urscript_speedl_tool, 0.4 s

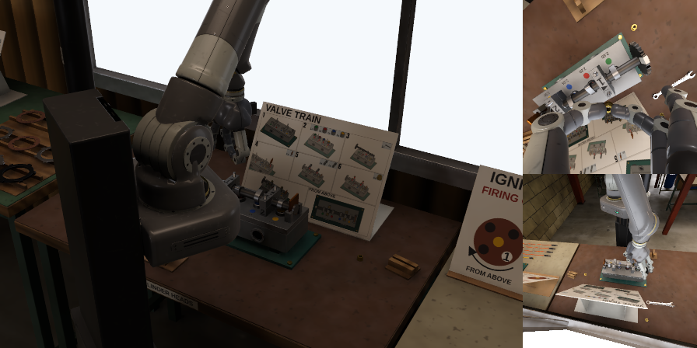R -73 871 1573, -1 100 -1, -40 0 92, 6, tips 0 -17 158, 30 95 176, 0 11 160, -30 95 176. Base. Camera 1078, 0 51 86, 100 0 0

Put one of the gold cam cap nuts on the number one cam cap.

speedl(in_tool([0.000, 0.000, 0.027, 0.00, -0.02, 0.01]), a=5)
rq_move(255)
set_thumb([0.000, 0.000, 0.000])
set_index([0.000, 0.000, 0.000])
set_middle([0.000, 0.000, 0.000])
set_ring([0.000, 0.000, 0.000])
set_base([0.000, 0.000, 0.000])
